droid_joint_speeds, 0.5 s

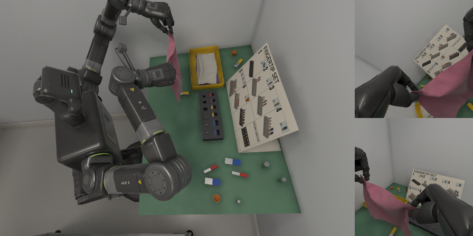R joints 129 26 -75 116 72 -89 118, 441 27 332, 30 50 -81, 94 -28 18, 0, tips 14 40 125, 20 52 126, 6 45 63, -10 43 56, -22 41 51. L joints 122 49 -64 97 87 -84 20, 518 195 372, 29 -4 -96, -82 50 -27, 0, tips 13 -38 125, 17 -52 126, 6 -45 63, -10 -43 56, -22 -42 51. Torso joints 200. Base. Camera 366 -441 846, 5 46 -89, 92 -38 -14

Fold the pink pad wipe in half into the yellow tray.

[0.12, -0.38, -0.20, -0.34, -0.12, -0.19, 0.05, 1.00, 0.000, 0.000, 0.000, 0.000, 0.000, 0.000, 0.000, 0.000, 0.000, 0.000, 0.000, 0.000, 0.000, 0.000, 0.000, -0.13, 0.16, -0.01, 0.04, -0.15, 0.17, -0.07, 1.00, 0.000, 0.000, 0.000, 0.000, 0.000, 0.000, 0.000, 0.000, 0.000, 0.000, 0.000, 0.000, 0.000, 0.000, 0.000, -0.003, 0.000, 0.000, 0.000]
